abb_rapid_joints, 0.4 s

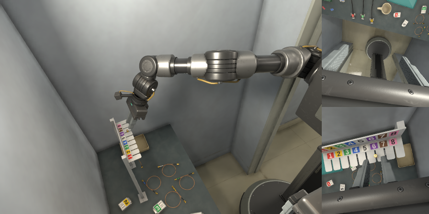R joints 109 0 119 55 59 7 -150, 758 -438 428, 49 -1 -87, -1 -100 0, 24. L joints 145 1 -143 64 -84 69 128, 558 192 670, 0 0 -100, 0 -100 0, 110. Torso joints 887. Base. Camera 784 184 1145, -18 -66 -73, -92 38 -12
T_ROB_R: MoveAbsJ [109.0,0.2,119.3,55.2,59.4,7.4,-149.9], vmax, fine, tool0;
T_ROB_R: g_MoveTo 24.2;
T_ROB_L: MoveAbsJ [144.9,1.2,-143.0,63.6,-83.8,68.7,127.8], vmax, fine, tool0;
T_ROB_L: g_MoveTo 110.0;
Set_torso [886.9];
Set_base [0.0,0.0,0.0];

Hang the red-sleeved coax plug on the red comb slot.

T_ROB_R: MoveAbsJ [104.5,3.2,121.6,46.4,56.4,8.7,-145.9], vmax, fine, tool0;
T_ROB_L: MoveAbsJ [144.8,1.0,-143.2,63.4,-83.7,69.0,127.7], vmax, fine, tool0;
Set_base [-0.1,0.0,0.0];
